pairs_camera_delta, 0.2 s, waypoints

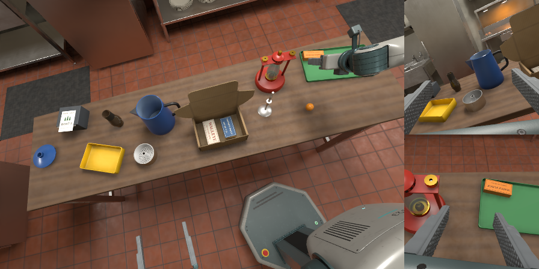R 479 -298 773, 6 -36 93, 99 -6 -9, 72. L -123 303 593, -28 -87 40, 95 -20 24, 128. Base. Camera 911, -11 -32 -94

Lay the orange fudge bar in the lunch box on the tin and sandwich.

R: position x=+45 y=-47 z=+37 rotation rx=+0.1 ry=+0.5 rz=+1.4 | L: position x=+0 y=+0 z=+0 | base forward=+0 left=+0 turn_left=+0.0
